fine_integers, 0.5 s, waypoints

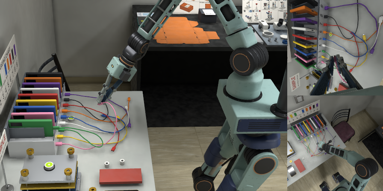R 575 -90 164, 51 9 -86, -77 -39 -50, 12. Base. Camera 532 1285 1041, -8 -84 -53, -100 7 4
57522,-9006,16441,-22836,14735,-5585,1202,0,0,0

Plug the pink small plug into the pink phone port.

62009,-3055,14930,-18560,10146,-6881,0,-3,-7,1
